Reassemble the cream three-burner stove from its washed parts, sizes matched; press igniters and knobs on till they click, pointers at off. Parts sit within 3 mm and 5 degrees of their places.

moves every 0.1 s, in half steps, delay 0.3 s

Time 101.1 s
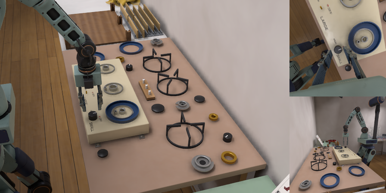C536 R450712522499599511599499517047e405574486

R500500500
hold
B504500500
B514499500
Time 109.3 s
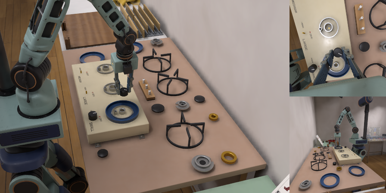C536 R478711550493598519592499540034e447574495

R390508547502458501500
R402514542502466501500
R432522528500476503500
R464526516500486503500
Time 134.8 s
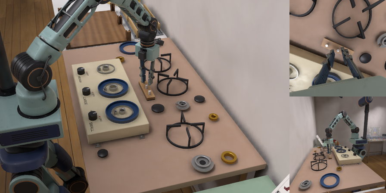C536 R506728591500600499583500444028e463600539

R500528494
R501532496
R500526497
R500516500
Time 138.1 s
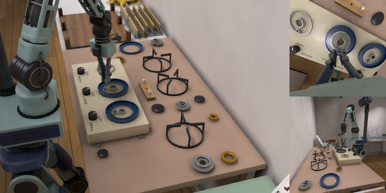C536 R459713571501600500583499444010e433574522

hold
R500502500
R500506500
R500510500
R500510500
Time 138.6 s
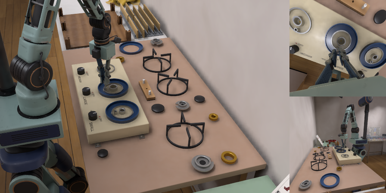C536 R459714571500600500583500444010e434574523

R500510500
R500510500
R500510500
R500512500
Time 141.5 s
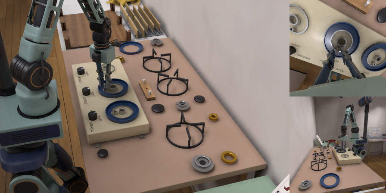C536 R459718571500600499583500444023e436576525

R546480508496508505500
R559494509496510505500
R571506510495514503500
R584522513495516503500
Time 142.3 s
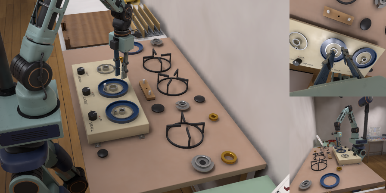C536 R479709574495600494573500432027e444579526

R583554512497514503500
R554548508499510502500
R527538505
R510520504500502497500
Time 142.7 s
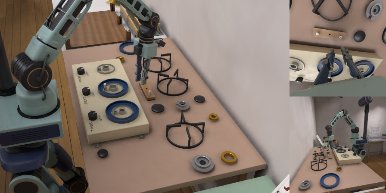C536 R501720578487599490563500422027e461595535

R502506501
hold
hold
R501514496
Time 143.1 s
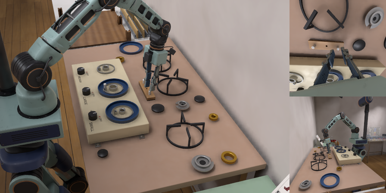C536 R509728579486598489559500419027e468605538

R501528493
R502532494
R501528498
R500516500
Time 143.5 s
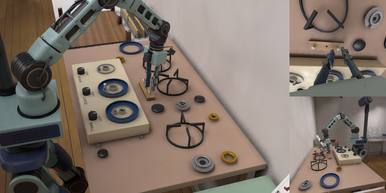C536 R509729579487599490559499419027e468605539

R500504500
hold
R500500500500500500472
hold
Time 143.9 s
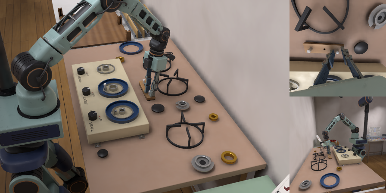C536 R509735578486598489559500419027e470608539

hold
hold
hold
hold
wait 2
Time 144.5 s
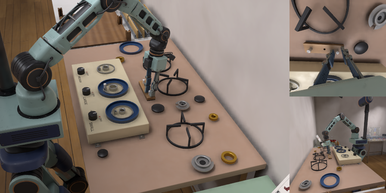C536 R509735578486599489559499419027e470608539

hold
hold
R498470499
R498442496
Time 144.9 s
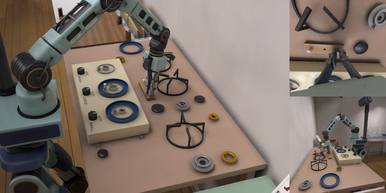C536 R509735578486599489559499419010e470608539

R494430489
R484438478
R474446466
R464452453
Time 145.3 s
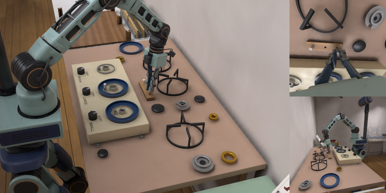C536 R509728578487599490559499419010e468604538

R455460439
R446468428
R439478417
R433484409
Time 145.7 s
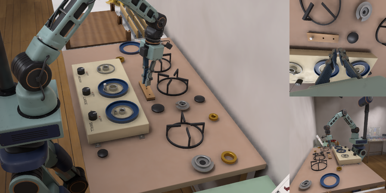C536 R504716571487599490559499419010e461593531

R429490403
R424496396
R429502403
R441510419
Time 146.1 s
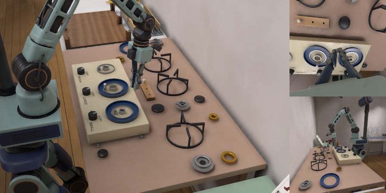C536 R491710553487599490559500419010e450580520

R461520444
R478524470
R492516491
hold
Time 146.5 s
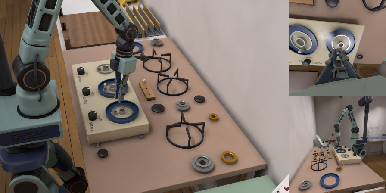C536 R476711532487599490559500419010e439572509

R500500500
hold
R500502500
R500506500
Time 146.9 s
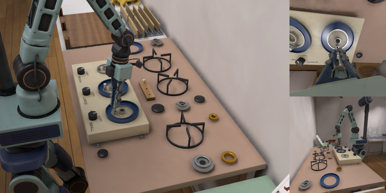C536 R473714528486599490559500419010e439572509

R502508501
R503510500
R503510500
R500510500
R500510500
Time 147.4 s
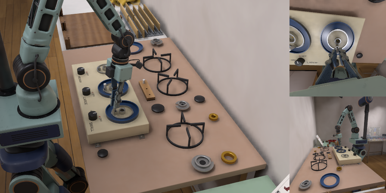C536 R473715528486598490559500419010e440573510

R500512500
R500512500
R500510500
R500510500
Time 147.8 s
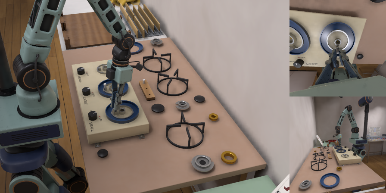C536 R473717528486598490559500419010e442574511

R500510500
R500514500
hold
hold
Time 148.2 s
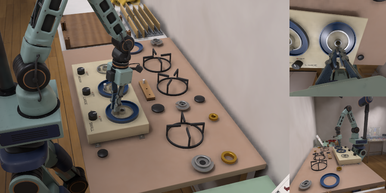C536 R473719528486599490559500419010e444575511

R501504498
R501496498
hold
hold
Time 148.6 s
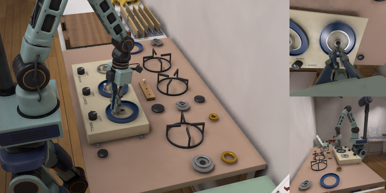C536 R473720528486599490559500419010e444575512

R503496500500500500513
R503498500
R500500500
hold
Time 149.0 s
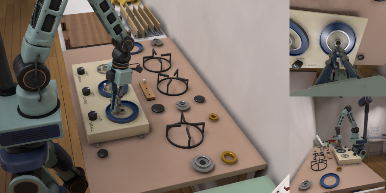C536 R473720528486599490559500419011e444575511

hold
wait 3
R500472500
R503448497500500500540
R516452488500504500540
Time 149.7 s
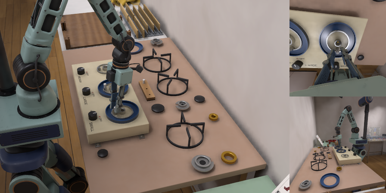C536 R474719528486599490559500419023e444575511

R535470475500510500540
R567486457501518498540
R591496439503526497540
R603506428502534494532
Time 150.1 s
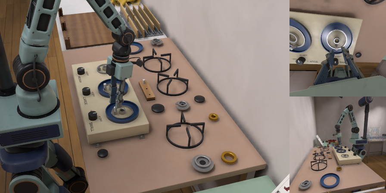C536 R475711527487599490558500419037e438572508

R609510425502538494500
R610512423501540493500
R613516420501544490500
R610516423501544490500
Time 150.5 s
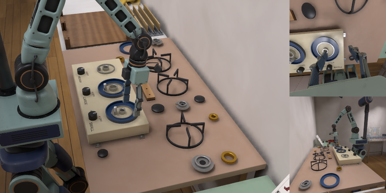C536 R493710515487599494541500409093e445574504

R613516423501544490500
R611518425499544492500
R611520425498544490500
R607526427498540490500
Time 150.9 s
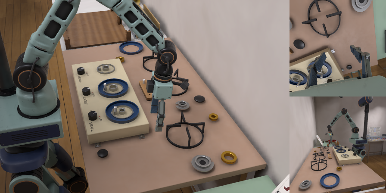C536 R517713498491600499510500401096e460582499

R605534430498536490500
R588542442498530493500
R568546456498522493500
R541546475498514493500
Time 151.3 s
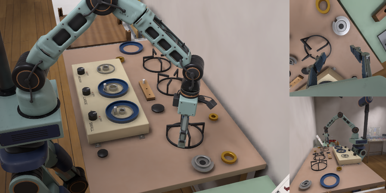C536 R541718482496600501478500402096e475594494

R521542489498508496500
R510526498
hold
R499500502
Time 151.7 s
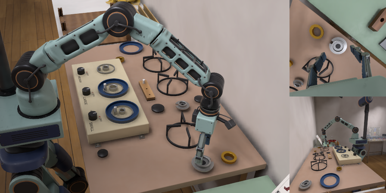C536 R556727471499600500461500408096e485609490

hold
R500504500
R500514497
R498528496
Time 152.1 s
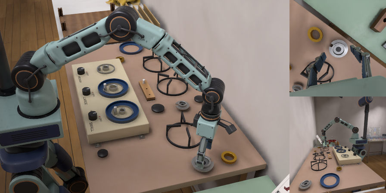C536 R557731471500600500460500408096e487611490

R498532496
R498528499
R500514500
hold
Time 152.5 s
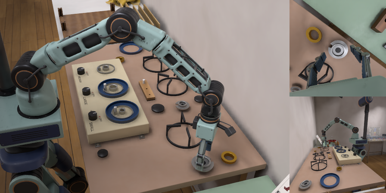C536 R557734470500600500460500408096e487612489

R500500500
R500500500500502500460
R500500500500502500460
R500500500500500500460
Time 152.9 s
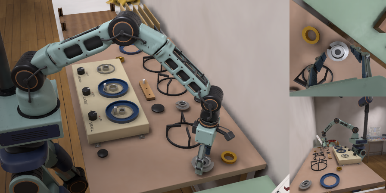C536 R557738470500600500460500408096e488614489

R500500500500500500460
R500500500500500500490
R500500500500500500490
R500500500500500500490
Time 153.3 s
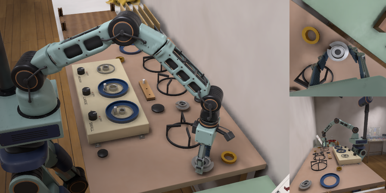C536 R557738470500600500460500409080e488614489

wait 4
R497468503500488500500
R492434509500478500500
R480418523500468500500
R467424538500458500500
R453434557499450502500
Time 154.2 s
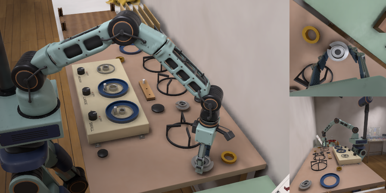C536 R557736470500600500463500407080e488613489

R439444569499442502500
R428460585500432503500
R420472594500422503500
R413482602499414502500
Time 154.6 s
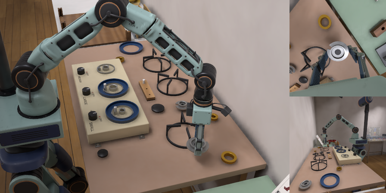C536 R550719478501600500492500400080e478598491

R409490604499410502500
R412494601500412503500
R414496600500410503500
R414496600500408503500
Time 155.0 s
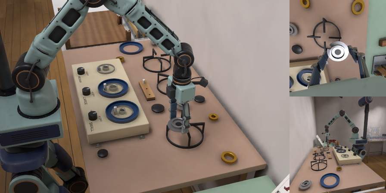C536 R533712498501600499549499413080e464585496

R414496600500408503500
R413496599500410503500
R413496602500410503500
R412494603502412501500
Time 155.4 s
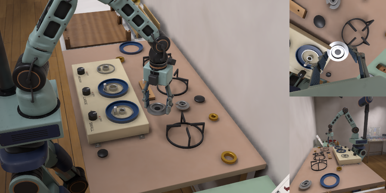C536 R513711520501600499593499464080e454578500

R412496603502416501500
R413498602502422501500
R413502602500428503500
R417506595499438502500
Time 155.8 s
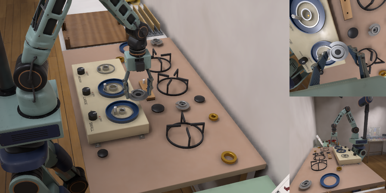C536 R494710543501600499595500532080e447575505

R429512584500448500500
R451520558502466501500
R474524533503482503500
R489516512502492501500
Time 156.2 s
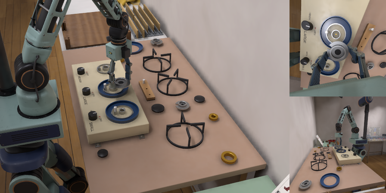C536 R475710565501600499563501577080e445576512

hold
R500500500
hold
hold
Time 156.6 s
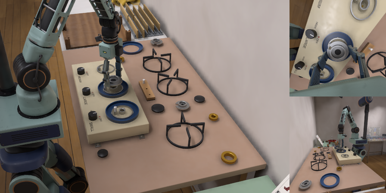C536 R467714574500600499548501588080e448579518

hold
R500502500
R500506500
R499510502
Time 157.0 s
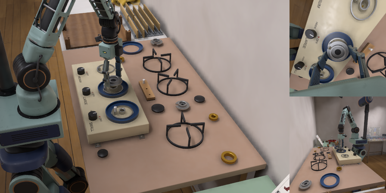C536 R467715574500600499548501588080e448579518

R499510502
R500510500
R498510499
R498510499
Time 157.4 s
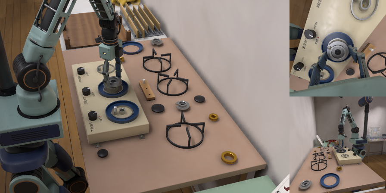C536 R467716574500600499548501588080e449579519

R500510500
R502512501
R502512501501502498500
R502510501
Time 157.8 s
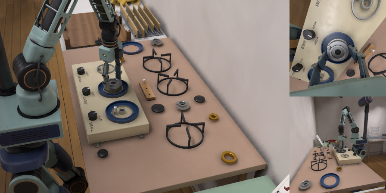C536 R467719574500600499548501588080e450580520

R501510498500500500500
R503508500
hold
R500500500
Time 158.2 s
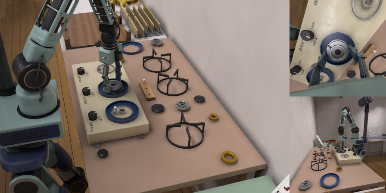C536 R467721574501600500549500587080e451581522

hold
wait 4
R500500500500500500514
hold
hold
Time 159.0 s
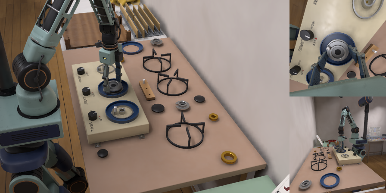C536 R467722574500600499549500587080e451582522

hold
hold
hold
R504476498500506500485
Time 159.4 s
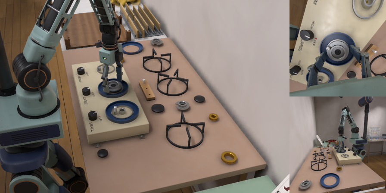C536 R467722574500600499549500587094e451582522

R510452498500512500500
R524450494500520500500
R539466492500526500500
R562478490502536501500
R580488485502546501500
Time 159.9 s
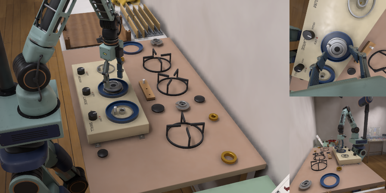C536 R468715573500600500554500584080e449579519

R598502480500560500500
R611512480500572500500
R616518480500580500500
R618524478501584498500
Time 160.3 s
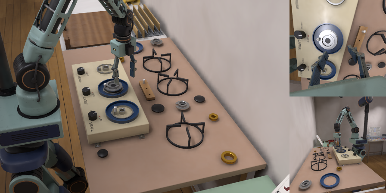C536 R483711571500600500577500564079e450579516

R615528478501586498500
R616528480501584498500
R618532478500582497500
R616536480500578497500
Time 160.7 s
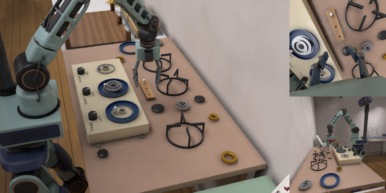C536 R509715566499600500600501508079e460586518

R607536482501564498500
R592538483501552498500
R560538489500534497500
R532532497500518497500
